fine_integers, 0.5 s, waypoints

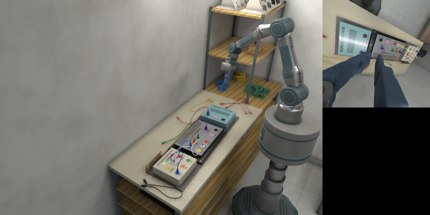R 456 -192 379, 11 34 -93, 26 90 36, 15. Base. Camera 360 1611 1325, 26 -79 -55, -95 -30 -2
45645,-19207,37877,4319,29980,5502,1459,0,0,0

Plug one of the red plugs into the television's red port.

45340,-27745,25040,-4957,30822,5685,1459,1,-8,-1
